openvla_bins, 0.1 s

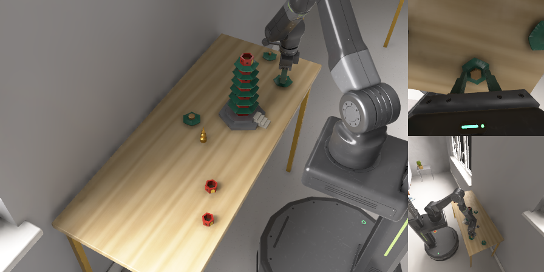R 313 -235 1726, 0 68 74, 22 -72 66, 43. Base. Camera 1852, 0 -67 -74

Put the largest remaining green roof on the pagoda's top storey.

128 128 128 128 128 128 100 128 128 128
